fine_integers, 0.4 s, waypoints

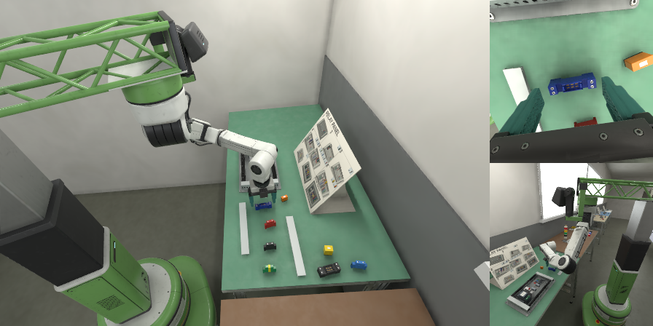R 598 -16 51, 0 0 -100, 96 -28 0, 86. Base. Camera 336 -599 877, 24 69 -68, 91 -40 -9
59779,-1593,5077,-25082,-18871,-54,8606,0,0,0

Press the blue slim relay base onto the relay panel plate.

59902,-1682,2371,-25084,-18868,-59,8606,3,-3,1
